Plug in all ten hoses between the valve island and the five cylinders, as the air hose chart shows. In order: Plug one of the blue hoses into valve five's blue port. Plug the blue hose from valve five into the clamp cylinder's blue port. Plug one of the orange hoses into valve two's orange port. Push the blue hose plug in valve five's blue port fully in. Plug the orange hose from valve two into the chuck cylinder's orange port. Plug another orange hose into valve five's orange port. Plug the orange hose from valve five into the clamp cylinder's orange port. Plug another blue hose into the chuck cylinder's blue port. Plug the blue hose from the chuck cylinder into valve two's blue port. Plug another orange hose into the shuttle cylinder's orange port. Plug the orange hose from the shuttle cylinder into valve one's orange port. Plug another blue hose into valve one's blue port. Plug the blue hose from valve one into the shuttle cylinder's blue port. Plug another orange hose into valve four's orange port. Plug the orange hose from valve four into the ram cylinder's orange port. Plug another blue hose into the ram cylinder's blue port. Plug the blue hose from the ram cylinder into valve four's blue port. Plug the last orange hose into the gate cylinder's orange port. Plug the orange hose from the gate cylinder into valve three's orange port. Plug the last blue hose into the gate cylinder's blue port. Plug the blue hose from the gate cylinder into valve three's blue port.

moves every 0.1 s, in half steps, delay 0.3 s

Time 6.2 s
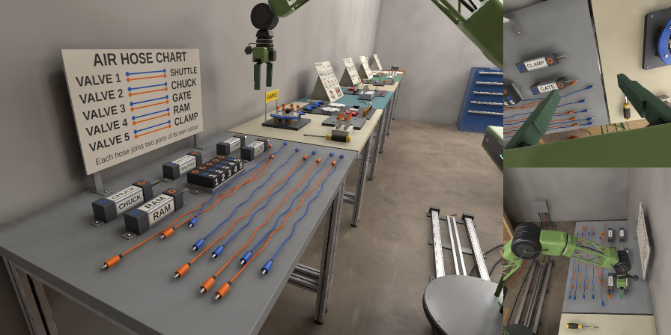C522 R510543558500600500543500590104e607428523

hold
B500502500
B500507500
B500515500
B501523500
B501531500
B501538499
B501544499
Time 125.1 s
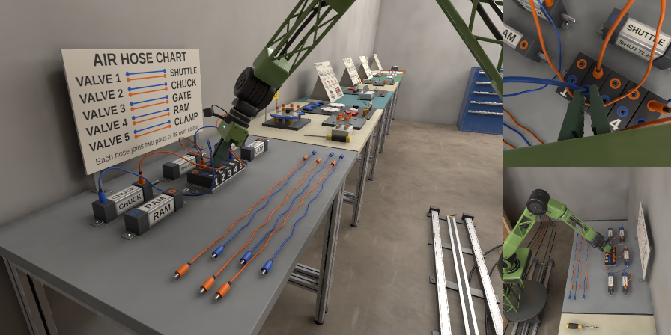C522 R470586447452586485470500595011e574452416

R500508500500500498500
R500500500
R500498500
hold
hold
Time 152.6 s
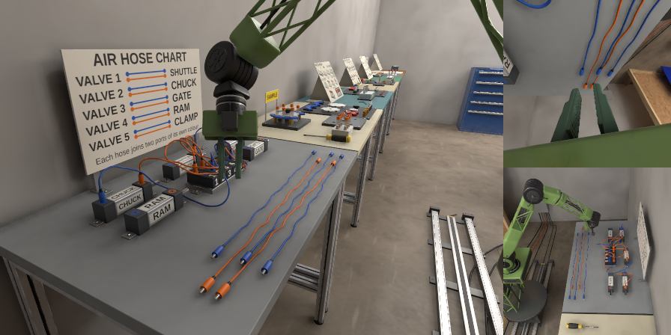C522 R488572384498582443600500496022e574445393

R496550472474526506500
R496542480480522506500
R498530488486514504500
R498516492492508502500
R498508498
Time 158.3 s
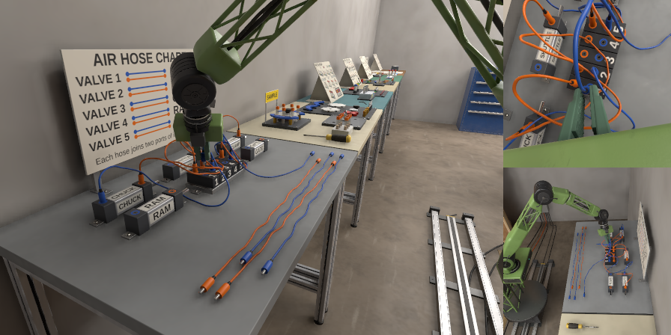C522 R467578440497587549600501504011e560454388

hold
hold
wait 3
R502506500
R502512500
R500514502
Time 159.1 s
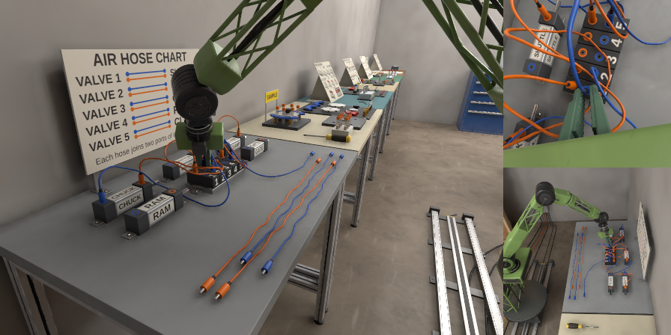C522 R467582441497587550600500505011e558456389

R498514502
R500514500
R500516500
hold
hold
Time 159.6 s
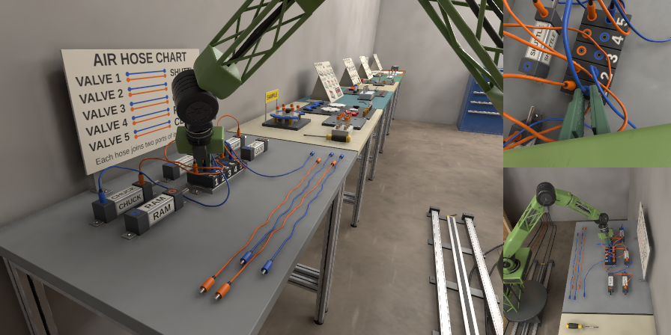C522 R467585441497587550600500505011e557458389

hold
R500516500
R500522500
R500524500
R500524502
hold
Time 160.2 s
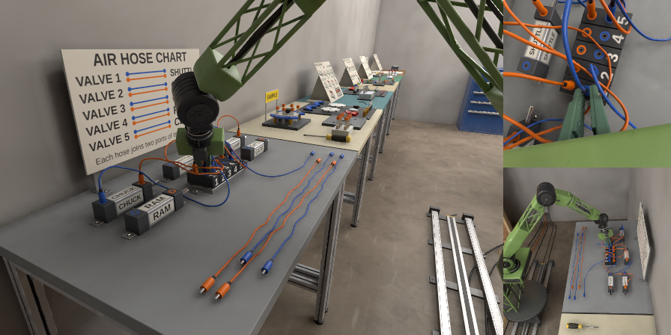C522 R467586441497586551600501505011e556458389

hold
R500510500
R500502500
R500500500
hold
hold
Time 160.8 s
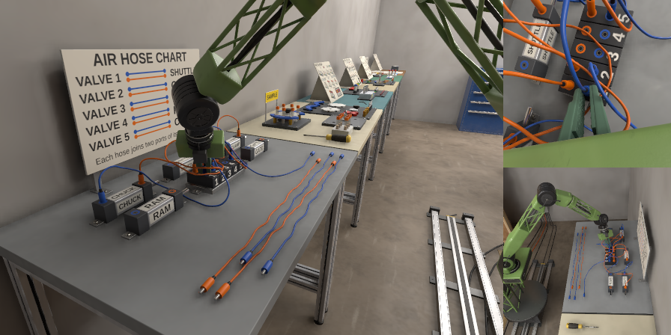C522 R467587441497586551600500505011e556458389

R500510500
R500518500
R500522500
R500524500
hold
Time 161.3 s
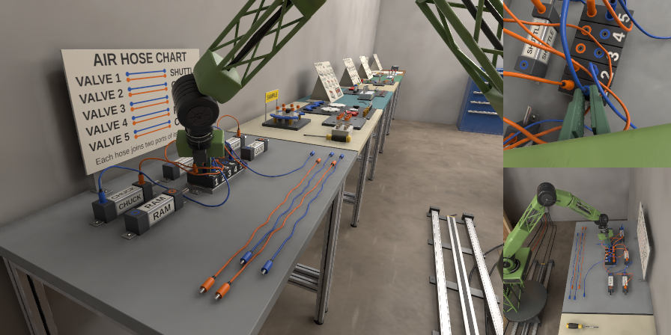C522 R467587441497586550600501505011e556458389

hold
R502512502
R502502502
R502500502
hold
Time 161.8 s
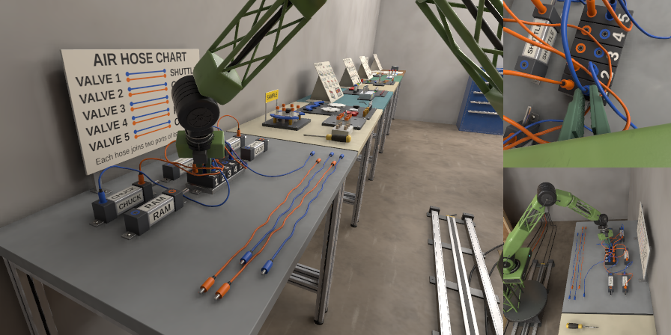C522 R467587441497586551600501505011e555459389

hold
R500500500500500500510
R500500500500500500508
hold
hold
R500494498
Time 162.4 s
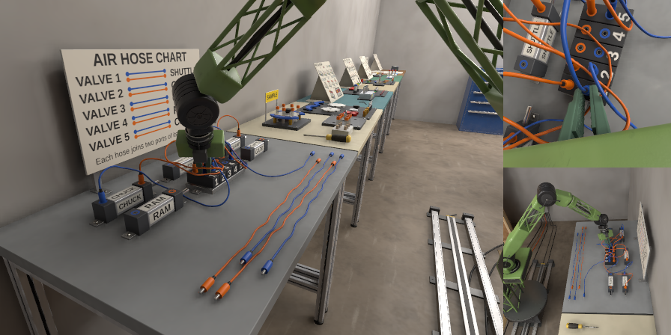C522 R467587441497587550600501505011e556458389

R500484492
R502464484
R506438476
R510422476498494500500
R514424480492482498500
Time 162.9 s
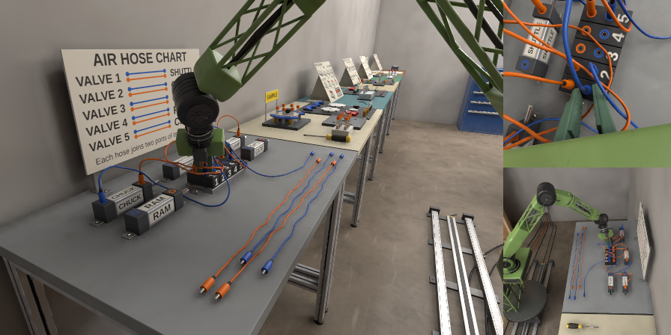C522 R467585440497587550600501505019e558456388

R518432488486472498503
R524436494482468498500
R530442502482468496500
R536450508482466494500
R540456517482466494500
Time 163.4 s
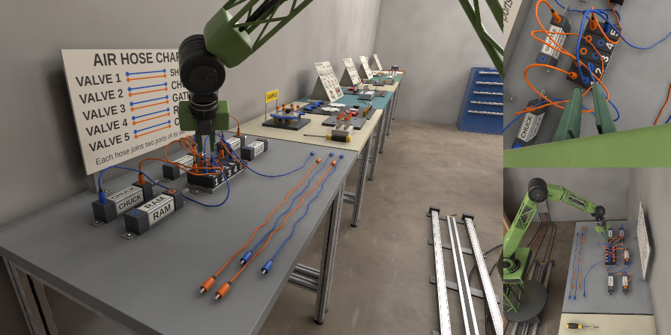C522 R471566435491590543598500519022e573445386

R544460523482466492500
R546468527484466490500
R548474531484464490500
R552478535484464490500
R551482539484466488500
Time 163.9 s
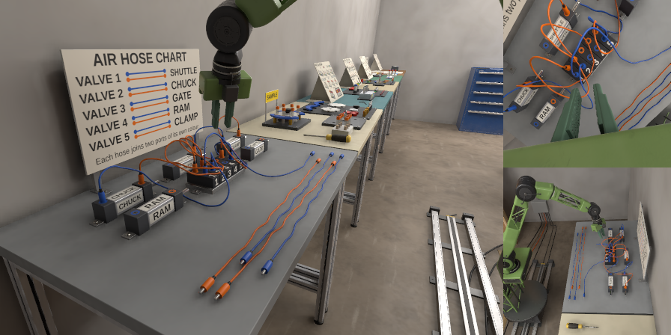C522 R481553439486596524587500549022e587437392

R551486539486466488500
R551492539488466486500
R551494541488466486500
R549498543488466486500
R551500545490466484500
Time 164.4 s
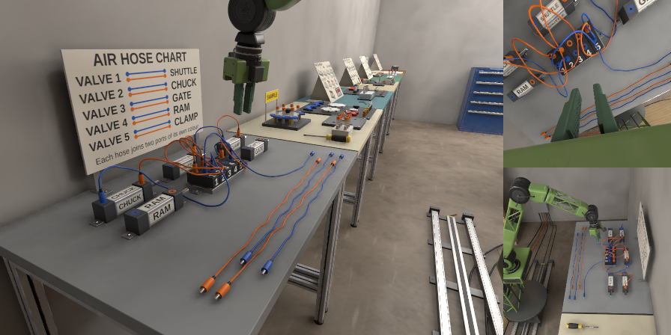C522 R493548448490599509570500572022e594435398

R551502543492466482500
R551504543492466482500
R549506545494466482500
R549510547494466482500
R549514547496466482500
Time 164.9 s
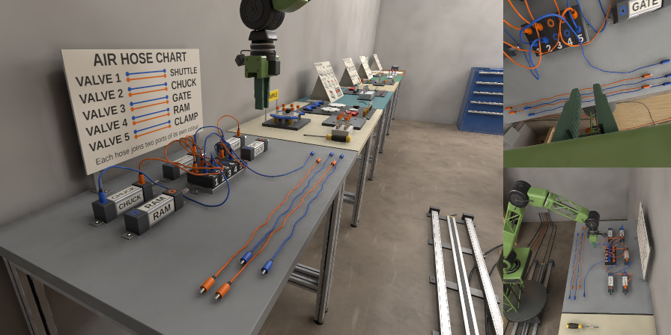C522 R507548459503600498544500590022e596436406

R549514547496466482500
R547514545498466482500
R547518547500466480500
R547520545502466480500
R545522545502464482500
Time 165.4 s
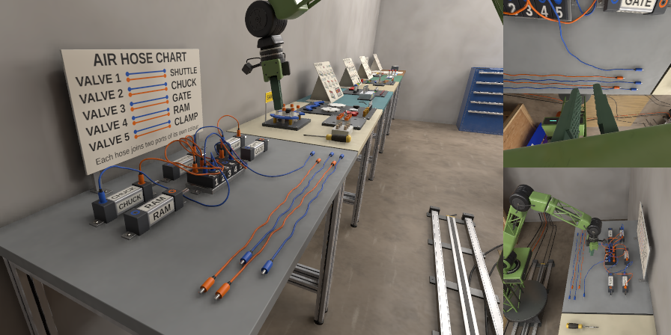C522 R521550471520598497514501599022e594439414

R545524545502464482500
R545526545504466482500
R541530545506466482500
R541530545508466482500
R537536545508466482500
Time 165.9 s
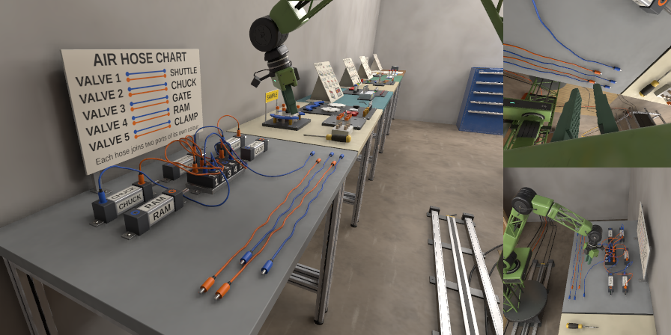C522 R533556483535593506481501598022e593442419

R537540541508466482500
R535540538510466484500
R531544536512464486500
R528548534512464486500
R524552532512466486500
